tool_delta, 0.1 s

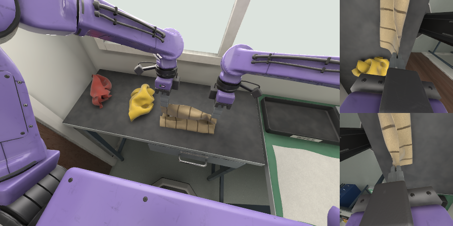R 174 456 279, -5 97 -23, 22 23 95, 3. L -19 438 319, -6 97 -24, -22 -24 -95, 2. Base. Head 12 58. Camera 1358, 0 85 53, 100 0 0

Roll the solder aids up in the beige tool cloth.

R500503495502501500503 L500498494498500500498 B500500500
